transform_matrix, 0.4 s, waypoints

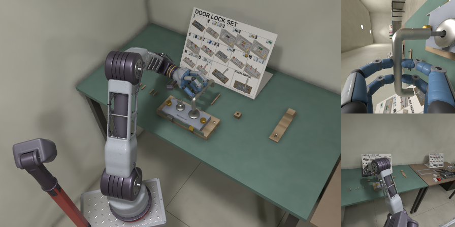R 617 -388 145, -75 -66 -12, 8 9 -99, 13, tips 19 -15 130, 18 14 130, -18 14 130, -18 -15 130. Base. Camera -295 -185 1143, 64 -3 -77, -17 -98 -10
matrix: -0.662 0.078 -0.745 0.617 0.749 0.092 -0.656 -0.388 0.017 -0.993 -0.120 0.145; gripper: 0.013; thumb: 0.019 -0.015 0.130; index: 0.018 0.014 0.130; middle: -0.018 0.014 0.130; ring: -0.018 -0.015 0.130
base: 0.000 0.000 0.000

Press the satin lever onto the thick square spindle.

matrix: -0.669 0.088 -0.738 0.617 0.743 0.086 -0.663 -0.388 0.005 -0.992 -0.123 0.140; gripper: 0.000; thumb: 0.018 0.003 0.117; index: 0.019 -0.014 0.108; middle: -0.018 -0.014 0.109; ring: -0.017 0.014 0.108
